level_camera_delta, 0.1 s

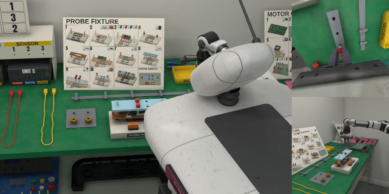R 259 1122 1568, 0 100 0, -12 0 99, 15. Camera 1205, 2 60 80, 100 -3 0

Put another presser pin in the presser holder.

R500503500500500500496
